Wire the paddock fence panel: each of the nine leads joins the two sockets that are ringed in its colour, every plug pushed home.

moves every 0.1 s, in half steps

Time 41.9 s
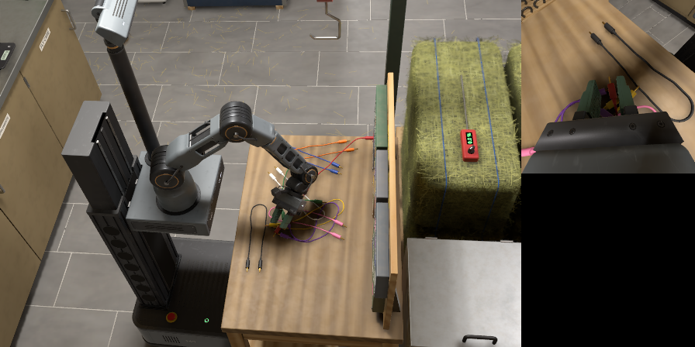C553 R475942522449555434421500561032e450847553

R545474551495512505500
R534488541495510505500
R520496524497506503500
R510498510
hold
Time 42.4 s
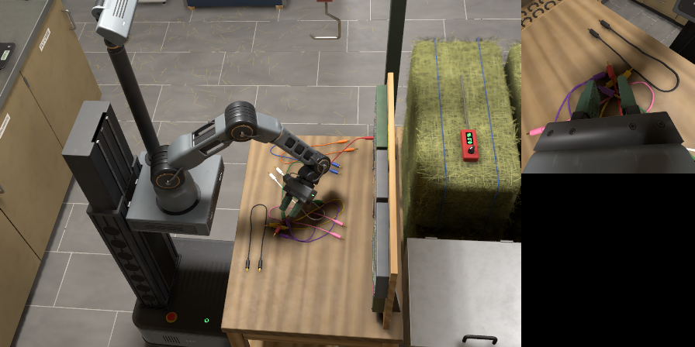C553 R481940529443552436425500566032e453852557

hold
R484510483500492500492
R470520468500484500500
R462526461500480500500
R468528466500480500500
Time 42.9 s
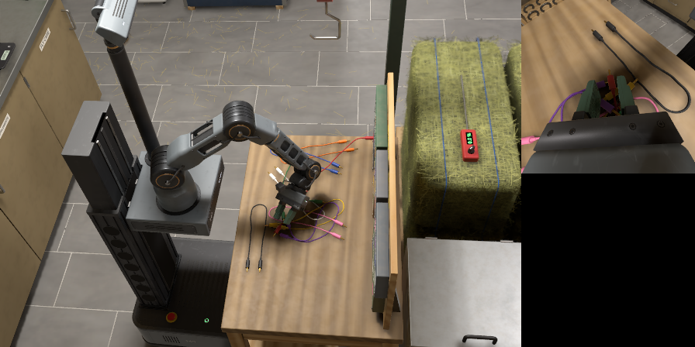C553 R475944523451552430418500557025e452850556

R479528480500486500500
R492526492
R500520498
R500512500
hold
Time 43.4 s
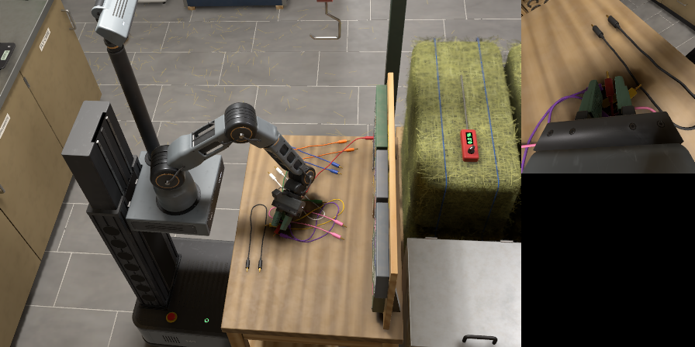C553 R473949521454552428416500554024e453851555

hold
R501500498500500500476
hold
R500502500
hold
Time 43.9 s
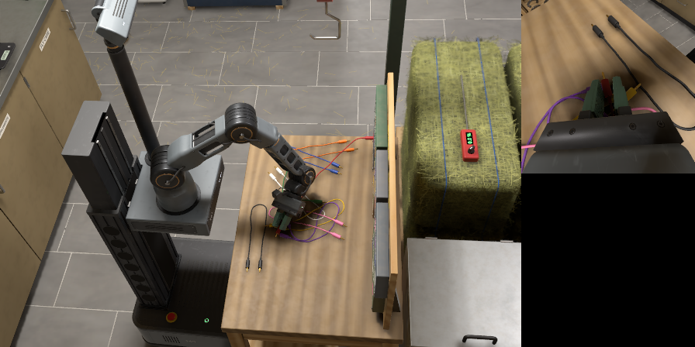C553 R473949521454551428416500554014e453851555

hold
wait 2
R502502500
hold
hold
R512474506500492500500
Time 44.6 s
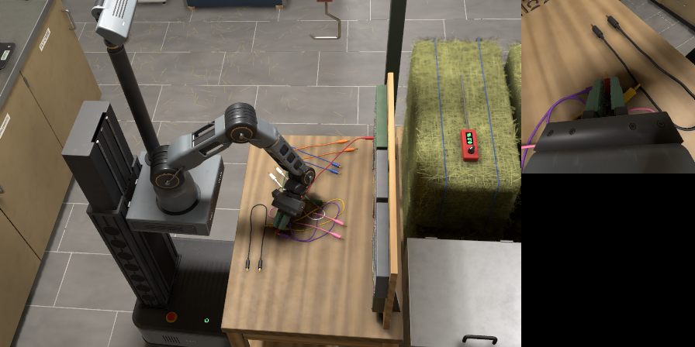C553 R473949521454551428416500554012e453851555

R524448515500482500500
R538436530500466500500
R551440542500452502500
R563446551500446502500
R566450556502444500500
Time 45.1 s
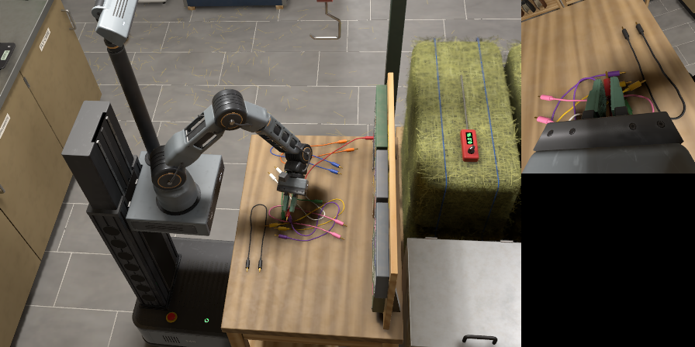C553 R485935530480551417403499522011e445842562

R569452560502442500500
R568450562502442500500
R573448565502442500500
R573448567502444500500
R575446569502446500500
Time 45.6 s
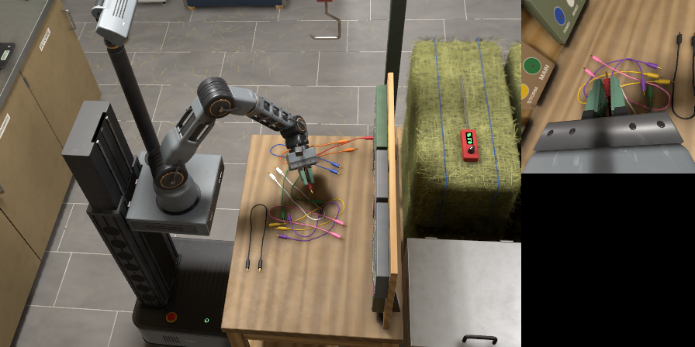C553 R504921547525553419405499470011e435834568

R573444569501446498500
R571446568500446498500
R572444572500444498500
R572446574500444500500
R568450571500444500500
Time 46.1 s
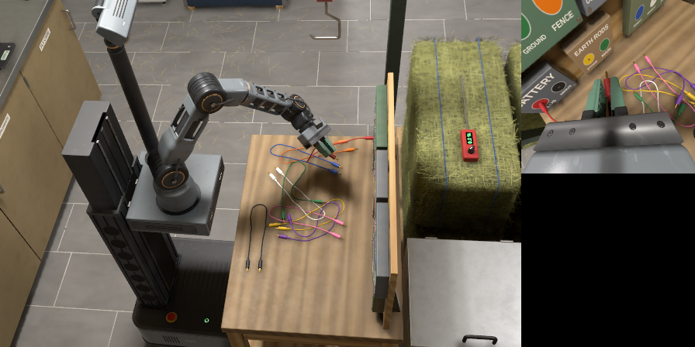C553 R523906566562552441432499427011e430830569

R565452569502442500500
R562456566504442499500
R561458560502444500500
R561462552501450498500
R557472534501464498500
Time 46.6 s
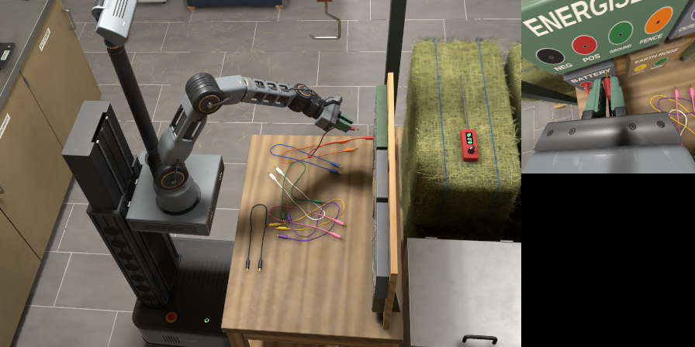C553 R540894583583552479476499403011e429829567

R549484517501478498500
R532492505501488498500
R516496500
R506498499
hold
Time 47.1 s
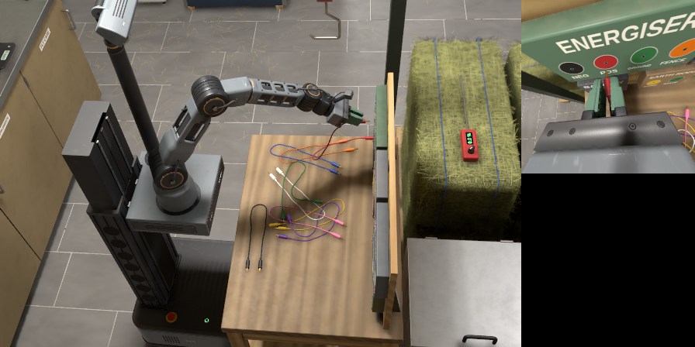C553 R548891585585551489487500401011e432832566

hold
hold
hold
hold
R506498499500502502500
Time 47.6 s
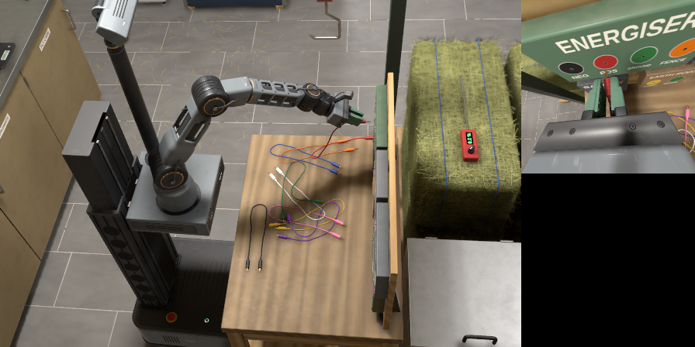C553 R548891585585551489487500401011e432832566

R512496499501504504500
R516496498
R516500496
R516500496
R518500498
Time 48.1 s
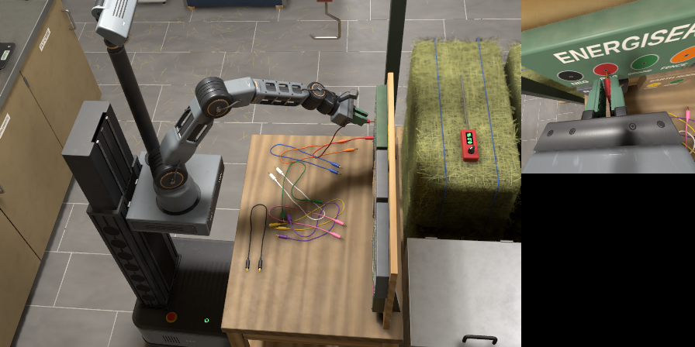C553 R552891585584553488485500401011e435834567

R520500499
R526500496
R530500495
R532498495499500496500
R527498494
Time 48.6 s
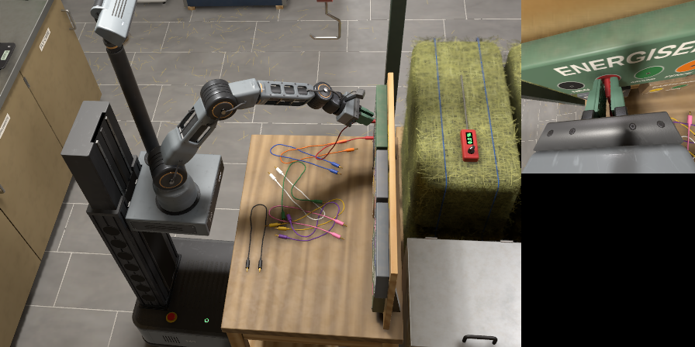C553 R556891584584553488486500401011e439837567

R521498495
R509498496500502498500
R498498499
R495498497
hold
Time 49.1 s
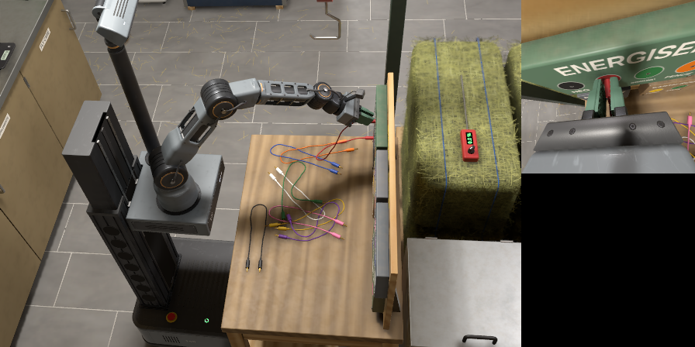C553 R556891584584553488486500401011e438836567

hold
R497498497500502502535
hold
hold
hold
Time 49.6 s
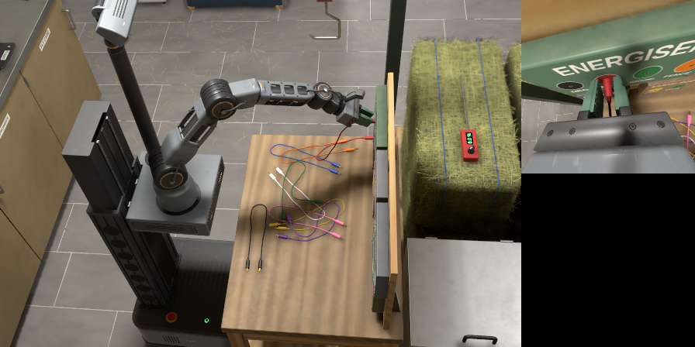C553 R556891584584553487485500401024e438836567

R499500502
hold
hold
hold
R496496499
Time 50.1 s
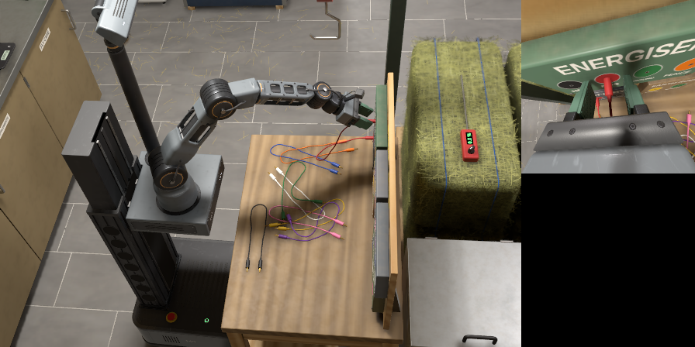C553 R556891584584553487485500401046e438836567

R474482496500500498500
R451470491
R426470474499504496500
R414482456499506496500
R410506447499506496500
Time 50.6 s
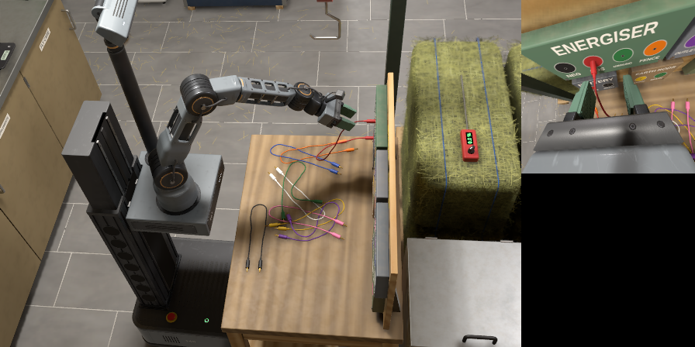C553 R538885578585550485482500402046e425826563

R411530445
R418552449500504500500
R423568452499506502500
R428580457499506504500
R433586460499504504500
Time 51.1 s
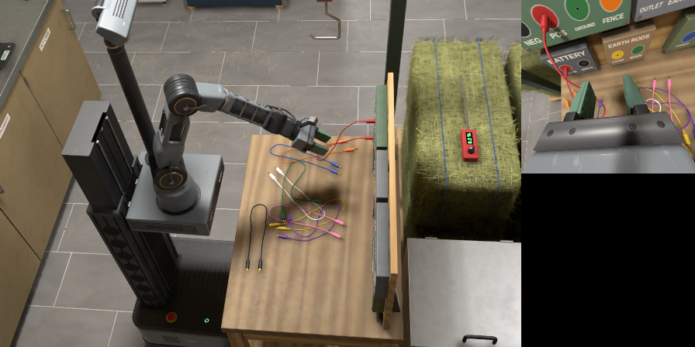C553 R517902566584551481479499402046e414821559

R438588463499504502500
R440590465
R440590465500504500500
R440588463
R444584464
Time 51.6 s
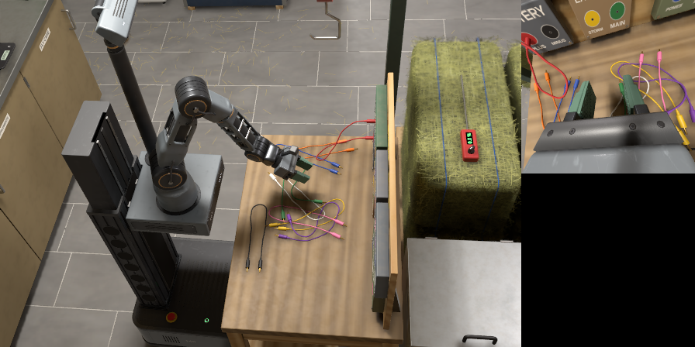C553 R501925556584551479476499403046e421824559

R452578468
R469568474502500501500
R490552482
R500534490
R501516496
